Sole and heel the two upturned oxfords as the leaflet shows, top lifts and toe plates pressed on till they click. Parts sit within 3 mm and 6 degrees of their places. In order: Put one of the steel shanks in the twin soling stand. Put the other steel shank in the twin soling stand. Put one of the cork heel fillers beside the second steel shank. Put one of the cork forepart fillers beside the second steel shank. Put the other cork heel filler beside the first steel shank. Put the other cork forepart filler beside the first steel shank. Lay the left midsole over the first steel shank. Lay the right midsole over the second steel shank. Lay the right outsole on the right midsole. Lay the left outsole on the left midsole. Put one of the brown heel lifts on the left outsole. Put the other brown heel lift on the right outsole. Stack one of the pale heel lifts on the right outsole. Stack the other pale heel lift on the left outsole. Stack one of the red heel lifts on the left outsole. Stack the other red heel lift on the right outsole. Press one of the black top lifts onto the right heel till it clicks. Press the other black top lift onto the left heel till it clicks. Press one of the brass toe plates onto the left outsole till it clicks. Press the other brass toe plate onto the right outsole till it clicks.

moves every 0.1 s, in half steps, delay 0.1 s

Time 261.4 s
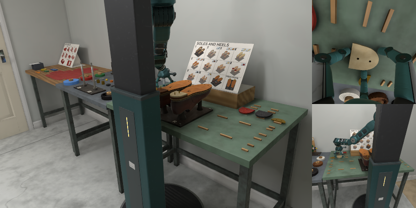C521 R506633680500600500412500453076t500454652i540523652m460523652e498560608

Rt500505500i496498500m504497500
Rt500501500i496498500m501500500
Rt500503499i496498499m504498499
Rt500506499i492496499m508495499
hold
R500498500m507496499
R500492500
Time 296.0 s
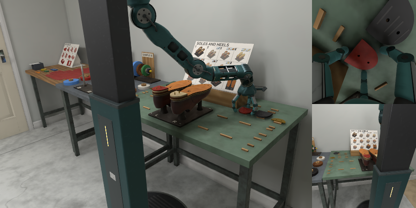C521 R616633562500600501441501419083t500450653i543525652m457525652e542564536

Rt500505500i496498500m504498500
Rt500505500i496498500m504498500
Rt500505500i496498500m504498500
Rt500505500i496498500m504498500
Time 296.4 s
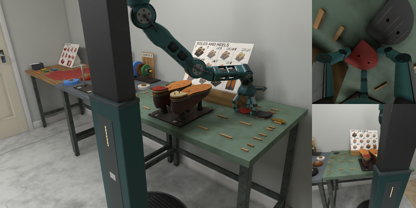C521 R616633562500600501441501419073t500455653i539522652m461522652e542564536

Rt500501500i500500501m504498500
Rt500503499i496498499
Rt500506499i492495499m507496499
Ri492495498
Rt500506499m508496499
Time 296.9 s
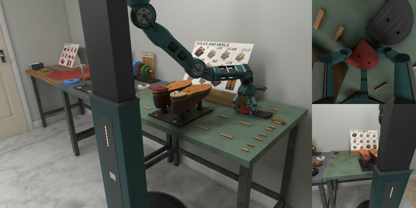C521 R616633562500600501441501419070t500457653i537522652m463522653e542564536

R500494500
R500486500
R500472500t500506499
R500460500
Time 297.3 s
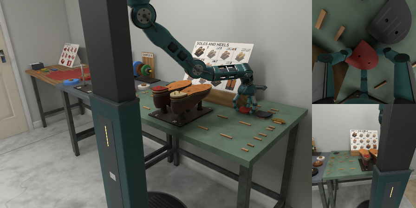C521 R616630562500600501441501419069t500458653i537522652m463522653e541564536

R501460502
R501468502
R500482500
R500494500
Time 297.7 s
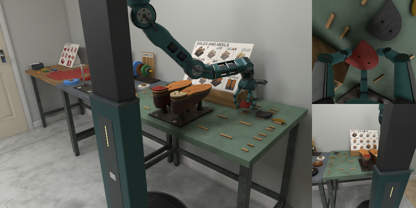C521 R617623562500600501441501419069t500458653i537522652m463522653e541564536

hold
hold
B499500500
B493500500
B483500500
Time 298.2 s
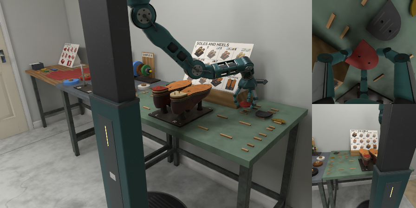C521 R616623562500600500441500419069t500458653i537522652m463522653e540564536

B470500501
B458500501
B448500501
B441500500
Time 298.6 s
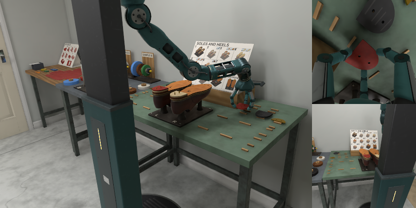C521 R607624553500600500441500419069t500458653i537522652m463522653e528564525

B436500501
B434500501
B435500501
B438500501
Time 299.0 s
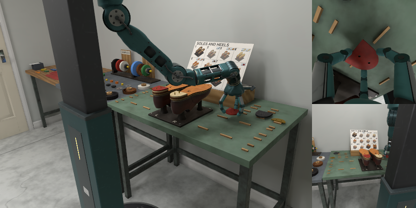C521 R586623534500600501441501419069t500458653i537522652m463522653e508564506

B443500501
B451500501
B461500500
B473500500
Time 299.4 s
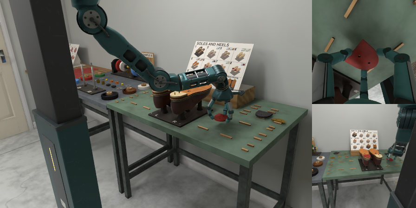C521 R571623520501600501441501419069t500458653i537522652m463522653e496564494

B485500500
hold
hold
hold
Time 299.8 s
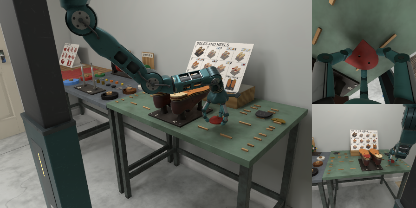C521 R565623515501600501441501419069t500458653i537522652m463522653e490564489

hold
hold
hold
hold
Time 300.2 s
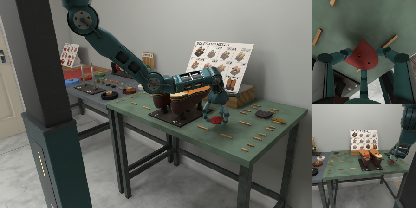C521 R566623515500600501441501419069t500458653i537522652m463522653e490564489

hold
R497492503
R488480507
R475460513
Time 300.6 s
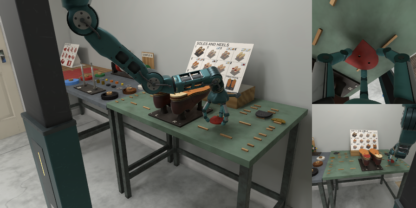C521 R565622515500600500441501419069t500458653i537522652m463522653e489565489

R465444519
R457428524
R449422528499502502500
R448420528
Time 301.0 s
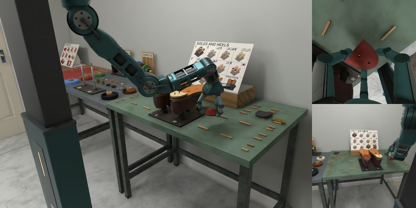C521 R558609520501600501441501419069t500458653i537522652m463522653e484569491

R443422529
R437424527499502502500
R431432527
R432452525
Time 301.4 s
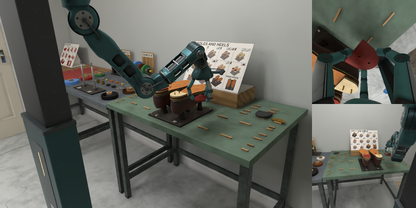C521 R545593525501600501440501420069t500458653i537522652m463522653e480571494

R435472522
R450490514499502504500
R468498509
R486500506
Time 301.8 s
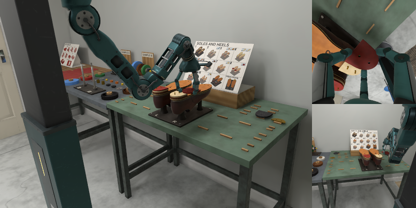C521 R533588529500600500439500421069t500458653i537522652m463522653e476573496

Rm508496498
hold
hold
R494500506
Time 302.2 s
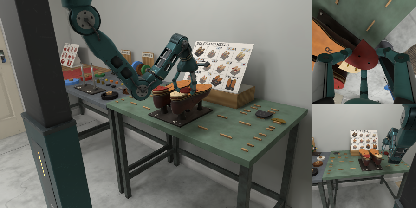C521 R532588530499600500439500421069t500458653i537522652m463521652e476573497

R485500516
R469500532
R457500545
R454504549
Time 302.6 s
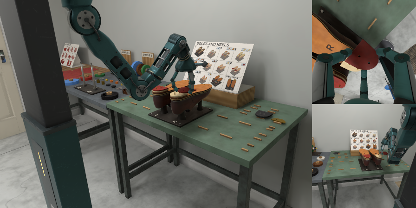C521 R527588535499600500439500421069t500458653i537522652m463521652e472574499

R460508542
R475512526
R488512513
R497508503502500501500
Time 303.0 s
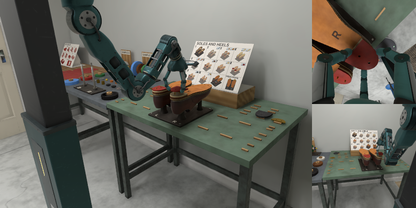C521 R520590542499600500439499421069t500458653i537522652m463521652e468576501

hold
hold
R500500500
hold
R500504500
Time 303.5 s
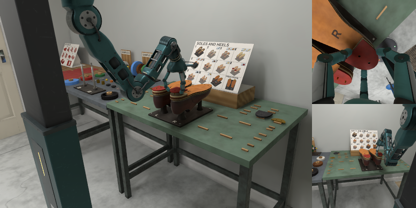C521 R520590542499600501439500421069t500458653i537522652m463521652e468576501

R500508500498500501500
R500510500
R500512500
R498516499
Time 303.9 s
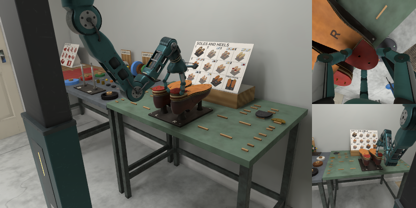C521 R520592542498600500439499421069t500458653i537522652m463521652e467576501

R500516500
hold
R500504500
hold
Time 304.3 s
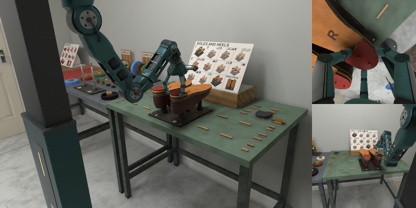C521 R520595542498600500439499421069t500458653i537522652m463521652e466577500

hold
Rt500504499i494497499m506497498
R500500500t500501500i498499500m502499500
Rt500499500i501500500m499500500
Rt500499500i501501500m499501500
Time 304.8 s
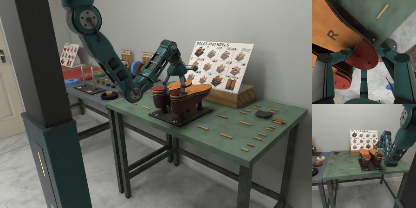C521 R520595542499600500439499421071t500457653i538522652m462522652e466577500

Rt500498500i502501500m498501500
Rt500498500i502501500m498501500
Rt500494500i505503500m496503500
Rt500493500i505503500m494503500
hold
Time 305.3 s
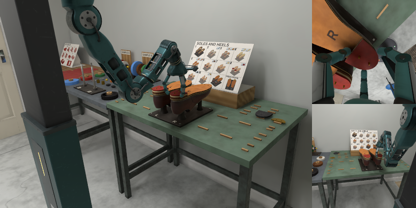C521 R520595542498600500439499421081t500451653i542525652m458524652e466577500

hold
R500498500
R502488499i501501500
R508476494
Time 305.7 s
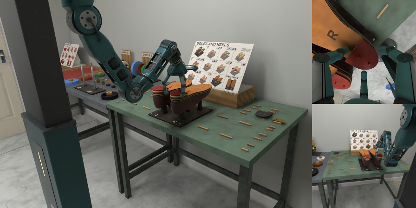C521 R520594542498600500439499421086t500448653i544525652m455526652e466577500

R530470476500496500500
R555472456501494498500
R572486434500492500500
R578500424500492500500
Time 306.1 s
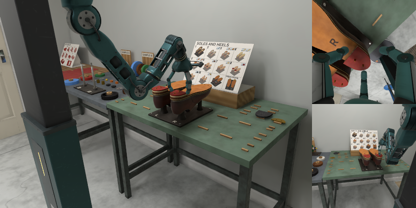C521 R530589534499600500442499418087t500448653i545526652m455526652e475573498

R576516417500492500500
R570530417501494498500
R563542419501494498500
R557552417501492498500
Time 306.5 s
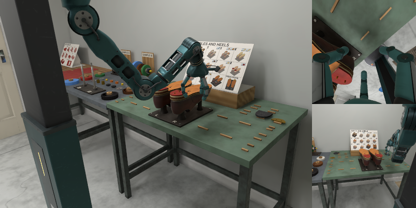C521 R544593518499600500446500416087t500448653i545526652m455526652e480572492

R551558417501492498500
R546562418501494498500
R542566419501494498500
R537568419499494498500
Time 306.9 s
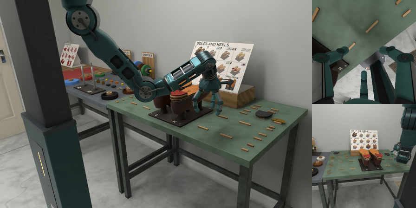C521 R555608499499600501451500413087t500448653i545526652m455526652e484570481

R530566423499496498500
R525560432501496498500
R517544451
R509528469498498499500
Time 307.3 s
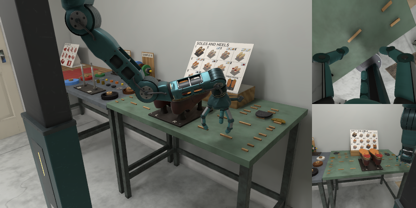C521 R561620485500600501453501411087t500448653i545526652m455526652e487568474

R504512487
hold
R500500500
hold
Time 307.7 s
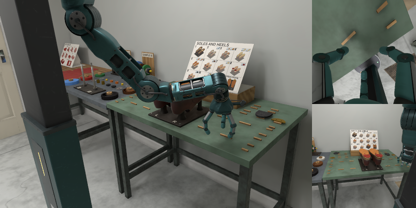C521 R561622483500600500454500411087t500448653i545526652m455526652e487567473

hold
B505500500
B515500500
B526500500
B537500501
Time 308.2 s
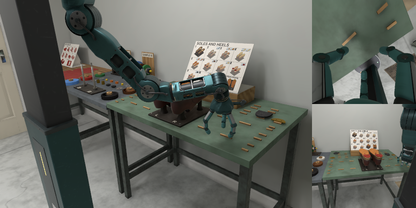C521 R562621484500600500454500411087t500448653i545526652m455526652e489567475

B546500501
B554500501
B560500501
B564500501
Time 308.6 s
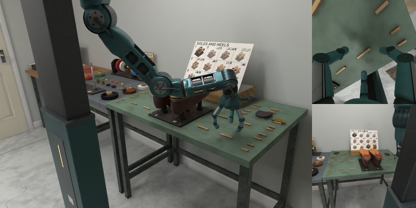C521 R578622499500600500454500411087t500448653i545526652m455526652e507567493

B568500501
B569500500
R501500502 B569500501
B567500501
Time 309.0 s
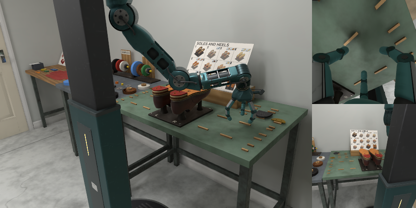C521 R599622520500600500454500411087t500448653i545526652m455526652e528567513

B563500501
B557500500
B549500500
B541500500
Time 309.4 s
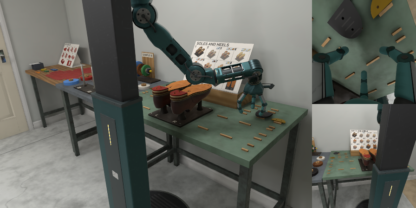C521 R618622538500600500454500411087t500448653i545526652m455526652e546567530

B532500501
B522500501
B510500500
hold
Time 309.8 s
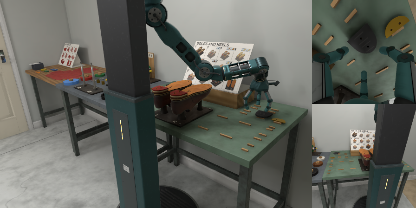C521 R627622547500600500455499411087t500448653i545526652m455526652e553567537

hold
R507500496500504500500t500498500i501501500m499501500 B500500500
R521506500500506500500
R535522502500510500500
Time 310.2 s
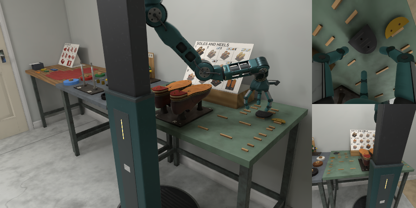C521 R628622546500600500453500412088t500447653i545526652m455526652e554566537

R539538502500512500500
R528540498500510500500
R513534498
R502526499
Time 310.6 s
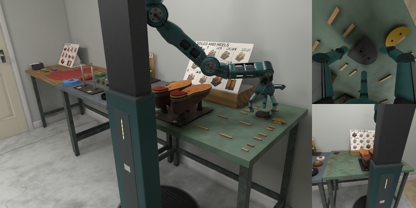C521 R634629546499600500447499415090t500447653i546526652m454526652e560560537

R500518500
hold
hold
R500500500
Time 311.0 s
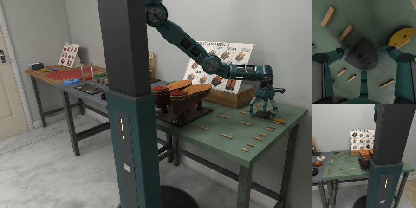C521 R634632546500600500447500415090t500447653i546526652m454526652e561560537

hold
Rt500503500i497498500m502499500
Rt500505500i495497500m504497500
hold
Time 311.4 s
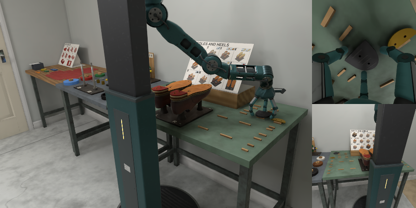C521 R634632546500600500447500415088t500448653i545526652m455526652e561560537

Rt500505500i496497500m504497500
Rt500505500i496498500m504498500
Rt500505500i496498500m504498500
Rt500505500i496498500m504498500
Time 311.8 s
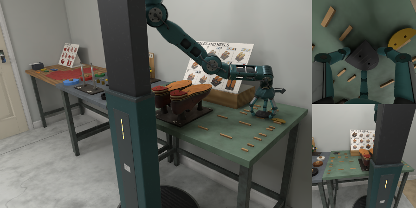C521 R634632546500600500447500415077t500453653i540523652m459524652e561560537

Rt500505500i496498500m504498500
Rt500502500i500500501m501500500
Rt500503499i496497499m505497499
Rt500506498i492495498m508495498
R500494500
R500486500t500506499
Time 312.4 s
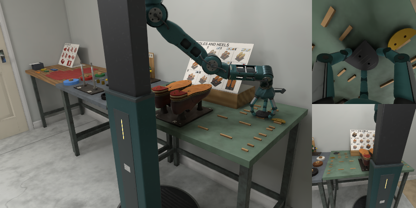C521 R634632546500600500447500415070t500458652i537522652m462522652e561560537

R500470500
R498460499m508496499
R498460499
R498470499
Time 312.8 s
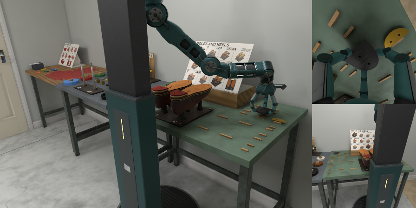C521 R634625546500600500447500415070t500458652i537522652m462522652e559562537

R500484500
hold
hold
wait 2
B498500500
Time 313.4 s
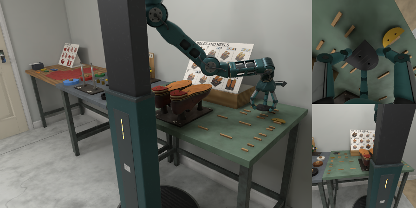C521 R634623546500600500447500415070t500458652i537522652m462522652e559562537

B491500500
R498498499 B480500500
B469500500
B459500500
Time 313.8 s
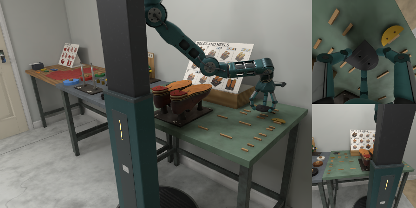C521 R631623543500600499447499415070t500458652i537522652m462522652e554562532

B451500500
R497498497 B444500500
B438500500
B434500501
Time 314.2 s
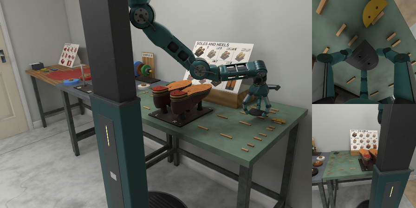C521 R615623528500600500447500415070t500458652i537522652m462522652e537562516

B431500501
B431500500
B432500500
B434500500
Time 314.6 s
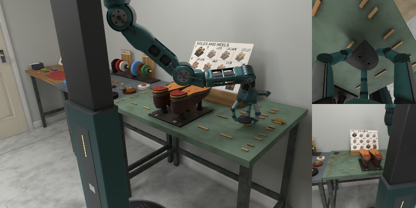C521 R596623510500600500447500415070t500458652i537522652m462522652e521562500

B438500500
B444500500
B452500500
B460500501
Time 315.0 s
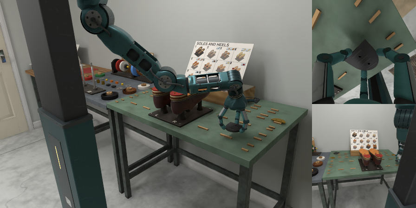C521 R575623489500600500447500415070t500458652i537522652m462522652e499562479

B470500500
B480500500
B491500500
hold
